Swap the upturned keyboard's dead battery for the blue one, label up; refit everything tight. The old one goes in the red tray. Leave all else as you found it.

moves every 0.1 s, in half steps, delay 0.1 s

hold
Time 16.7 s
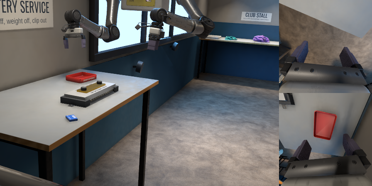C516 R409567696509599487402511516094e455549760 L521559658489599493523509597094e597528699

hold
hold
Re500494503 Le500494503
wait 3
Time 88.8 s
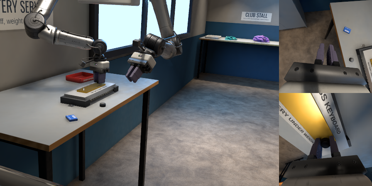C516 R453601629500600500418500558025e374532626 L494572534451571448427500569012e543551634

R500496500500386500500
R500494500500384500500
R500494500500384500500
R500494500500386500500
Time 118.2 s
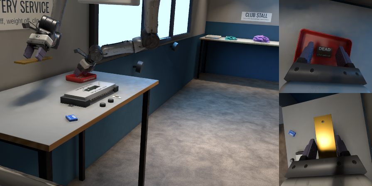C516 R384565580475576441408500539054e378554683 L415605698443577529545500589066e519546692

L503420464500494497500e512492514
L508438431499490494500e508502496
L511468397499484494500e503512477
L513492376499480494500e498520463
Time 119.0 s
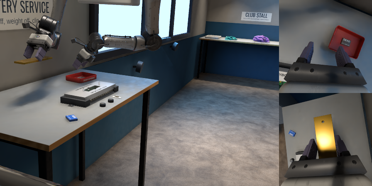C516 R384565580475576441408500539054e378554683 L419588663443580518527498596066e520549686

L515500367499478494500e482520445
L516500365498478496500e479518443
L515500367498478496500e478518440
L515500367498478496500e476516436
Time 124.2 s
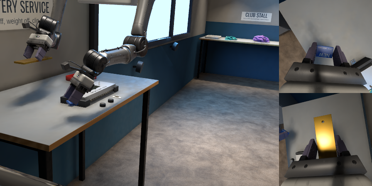C516 R384565580475576441408500539054e378554683 L435594533451583473453501588049e499550617

L512494621502538491500e549522561
L511502625503540492500e552518561
L513502627502542494500
L513502627504542495500
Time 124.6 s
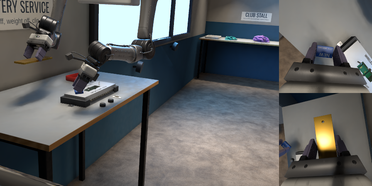C516 R384565580475577441408500539054e378554683 L438591557451586487477502597049e509555630

L513502627504542498500
L511502625503542500500e555502550
L513502627502544501500e557498547
L513502627503542502500e553496546
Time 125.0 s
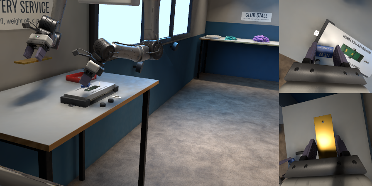C516 R384565580475577441408500539054e378554683 L441590585451587503508501600049e520557642

L510506617503538502500
L509516599503532502500
L507524566502522504500
L502528530
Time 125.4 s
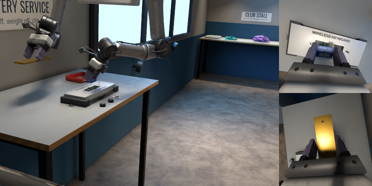C516 R384565580475577441408500539054e378554683 L444592609453586518535500594049e530556651

L499524504502504501500
L498512499
hold
hold
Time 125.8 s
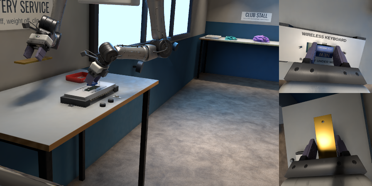C516 R384565580475576441408500539054e378554683 L444597613453586521540500592049e531555653

hold
hold
L500506500496500492500
L500512500494500485500
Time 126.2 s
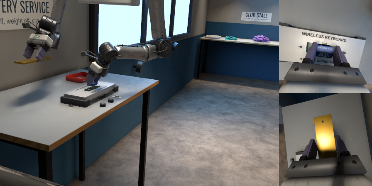C516 R384565580475576441408500539054e378554683 L444597613453586521540500592049e531555653

L497514500494498488500
L498514499495500491500
L500514500
L498510499
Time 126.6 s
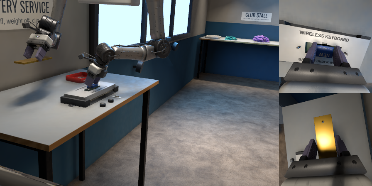C516 R384565580475576441408500539054e378554683 L444600613461591517540500592049e529556653

L496506502502500501500
L493504502502498504500
L497504500504498511500
L498504499508500519500
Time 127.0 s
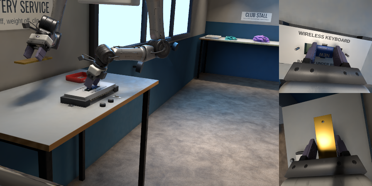C516 R384565580475576441408500539054e378554683 L443601614459590518539500592049e528556653

L501508498514500518500
L502512497517500514500
L501514496514500505500
L501512496508500499500
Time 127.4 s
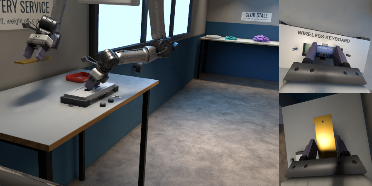C516 R384565580475576441408500539054e378554683 L444604613449582527540495592049e530556652

L499508494
L498504493
L499502494494500501500
L501504498489500504500
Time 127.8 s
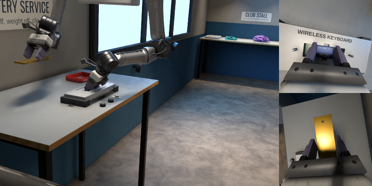C516 R384565580475576441408500539054e378554683 L443605612450582528540493591049e529556651

L502504501489500504500
L502502501493500502500
L502502501
hold
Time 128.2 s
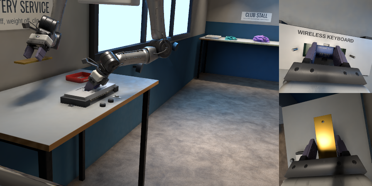C516 R384565580475576441408500539054e378554683 L444606613448582523540500592049e531556653

hold
L502502501500500500510
hold
hold
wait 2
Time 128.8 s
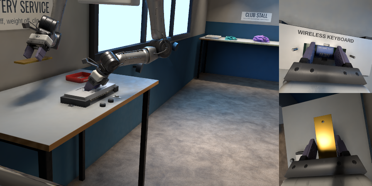C516 R384565580475576441408500539054e378554683 L443606613448582523540500592059e531555653

hold
L502492501
L502476501
L506458499e515496497
L511446499
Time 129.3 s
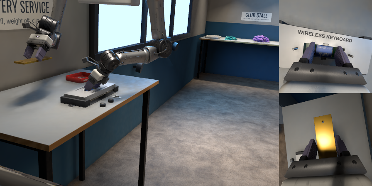C516 R384565580475577441408500539054e378554683 L444603613448582523540500592059e531555653

L534454499
L567476502
L590492502
L597498502
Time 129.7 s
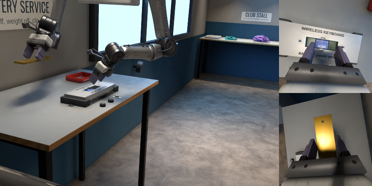C516 R384565580475576441408500539054e378554683 L452595613448582523540500592059e539553654

L588508500
L574522499
L551532499
L523534500
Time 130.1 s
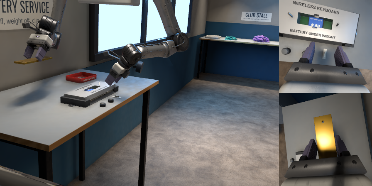C516 R384565580475577441408500539054e378554683 L471596613448582523540500592059e555547657

L503528500
L497514500
hold
hold
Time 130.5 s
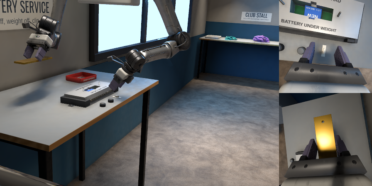C516 R384565580475576441408500539054e378554683 L474602613448582523540500592059e556546658

hold
hold
L501512498500500500460
L501526498500500500460
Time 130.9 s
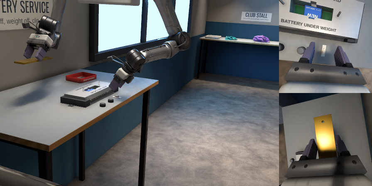C516 R384565580475576441408500539054e378554683 L474602613448582523540500592059e556546658

L500536500500500500460
L500536500499500502460
L500530500499498502467
L500522500
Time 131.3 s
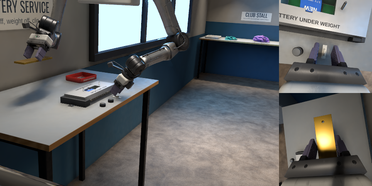C516 R384565580475576441408500539054e378554683 L474610614447582523540500592033e554547658

L498512499
hold
hold
hold
hold
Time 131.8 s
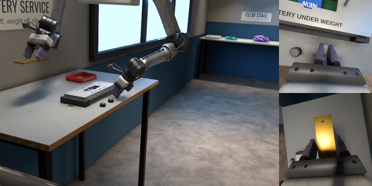C516 R384565580475576441408500539054e378554683 L474612613447582522539500592013e553547658

hold
L500500500500500500487
hold
hold
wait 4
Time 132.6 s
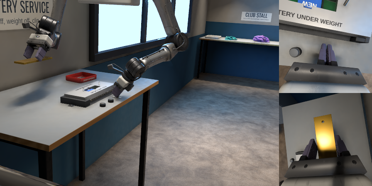C516 R384565580475576441408500539054e378554683 L474612614447582522539500592003e553547658

hold
L498490499
L498474499
L498452499
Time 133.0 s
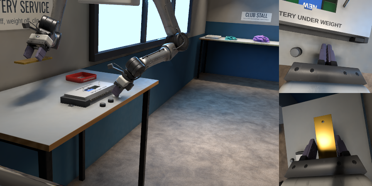C516 R384565580475576441408500539054e378554683 L474610614447582522539500592003e554547658

L498430499
L477430500502500497500
L444446500505502494500
L416468498505502494500
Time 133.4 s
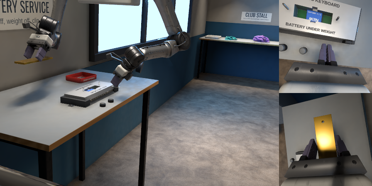C516 R384565580475577441408500539054e378554683 L471597614449583523539499592003e555546658

L406488498506500492500
L404498499506498492500
L410500498506500492500e417526471
L428506498503500492500e434516474
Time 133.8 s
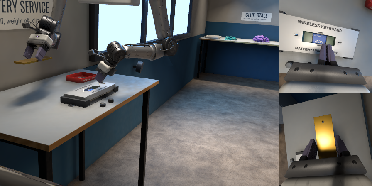C516 R384565580475576441408500539054e378554683 L451594613454584527539492592003e539553653

L458518498
L484518501501500498500
L497510500
L498502499
